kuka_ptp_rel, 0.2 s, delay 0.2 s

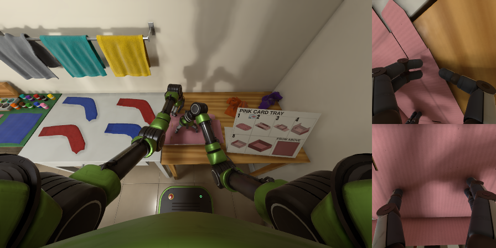R joints -18 16 93 38 -97 111, 526 -6 19, 0 -2 -100, 10 -99 2, 126, tips 0 -74 146, 12 71 148, -12 70 147. L joints -14 41 53 7 -73 160, 678 69 9, -26 17 -95, 79 -52 -31, 27, tips 0 17 125, 12 -28 131, -12 -28 130. Torso joints 557. Base. Head 0 57. Camera 103 0 769, 54 0 -84, 0 -100 0

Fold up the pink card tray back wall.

R: PTP_REL {A1 -0.83, A2 -0.48, A3 3.56, A4 -1.36, A5 -1.96, A6 2.63}
R: SET_thumb({thumb_x 0.0, thumb_y -6.6, thumb_z -1.7})
R: SET_index({index_x 0.0, index_y 1.3, index_z -0.7})
R: SET_middle({middle_x 0.0, middle_y 1.2, middle_z -0.5})
L: PTP_REL {A1 -0.23, A2 1.91, A3 -3.44, A4 -0.61, A5 -0.26, A6 0.06}
L: GRIP(44.1)
L: SET_thumb({thumb_x 0.0, thumb_y 2.9, thumb_z 0.0})
